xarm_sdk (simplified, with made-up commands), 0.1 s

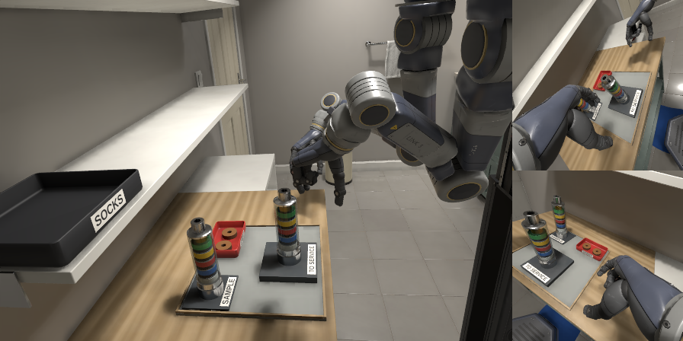R 378 -265 180, -8 42 -91, 98 20 0, 45, tips 15 6 125, 15 87 125, 6 44 74, -10 40 66, -21 39 59. L 340 105 300, 1 -1 -100, -76 65 -1, 74, tips 15 -2 125, 23 -91 126, 6 -91 126, -10 -40 66, -21 -39 60. Base. Camera 346 735 632, 18 -90 -40, -98 -15 -10
right.set_servo_cartesian([377.9, -265.0, 179.6, 179.8, -25.1, 101.6])
right.set_gripper_position(394)
right.move_thumb(15.2, 5.7, 124.5)
right.move_index(15.3, 86.8, 125.3)
right.move_middle(6.3, 43.5, 74.2)
right.move_ring(-9.9, 39.9, 65.7)
right.move_little(-21.3, 38.5, 59.0)
left.set_servo_cartesian([340.0, 105.4, 300.0, -179.2, -0.3, -130.6])
left.set_gripper_position(657)
left.move_thumb(15.4, -2.2, 124.6)
left.move_index(23.1, -91.3, 125.7)
left.move_middle(6.3, -91.4, 125.8)
left.move_ring(-9.9, -40.2, 65.8)
left.move_little(-21.5, -38.8, 59.5)
base.move(0.0, 0.0, 0.0)

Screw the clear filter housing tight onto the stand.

right.set_servo_cartesian([378.1, -265.2, 179.6, 179.8, -25.1, 101.6])
right.set_gripper_position(391)
right.move_thumb(15.7, 5.3, 124.5)
right.move_index(15.3, 87.0, 125.3)
right.move_middle(6.3, 43.6, 73.8)
right.move_ring(-9.9, 39.8, 65.7)
right.move_little(-20.8, 38.6, 58.9)
left.set_servo_cartesian([338.9, 106.2, 300.0, -179.9, -0.3, -130.3])
left.set_gripper_position(654)
left.move_thumb(16.1, -1.6, 124.7)
left.move_index(23.1, -91.7, 125.7)
left.move_middle(6.0, -91.8, 125.8)
left.move_ring(-9.9, -40.1, 65.8)
left.move_little(-20.8, -39.0, 58.9)
base.move(0.1, 0.0, 0.0)
